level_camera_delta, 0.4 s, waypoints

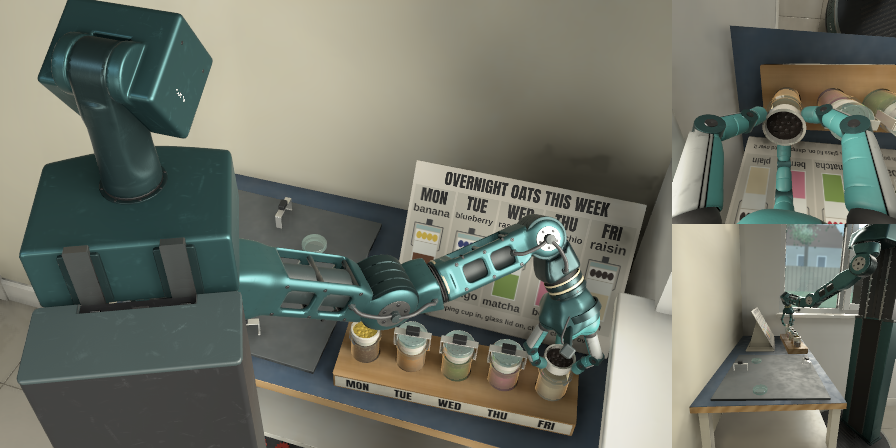R 355 1080 781, 4 100 -5, -71 7 70, 47, tips 0 -32 152, 28 16 152, -28 16 152. Base. Camera 2012, -2 70 72, 100 2 0

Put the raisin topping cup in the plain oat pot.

R499502500500500500485t500506498i490495497m509495497 B500500500
